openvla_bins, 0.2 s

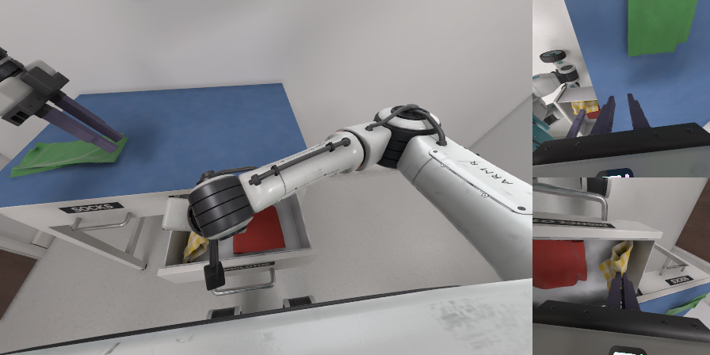R -160 111 433, -42 30 86, -91 -16 -39, 3. L -370 -87 436, 42 50 76, -20 -76 61, 30. Base. Head -7 52. Camera 1147, 0 -62 -78

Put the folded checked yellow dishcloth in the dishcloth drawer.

137 131 134 128 128 128 7 128 128 128 128 128 128 59 128 128 128 128 128
